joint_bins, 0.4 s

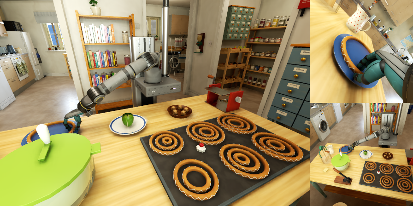R joints 25 81 -56 67 24 24 55, 329 -548 33, -3 -17 -99, -26 -95 17, 19, tips 13 24 104, 18 55 105, 4 56 105. Torso joints 582. Base. Camera 1024 -396 433, -84 36 -41, 39 92 -1

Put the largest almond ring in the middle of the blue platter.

124 115 130 137 126 129 119 78 127 127 128 128 128 128 128 128 128 128 128 128 128
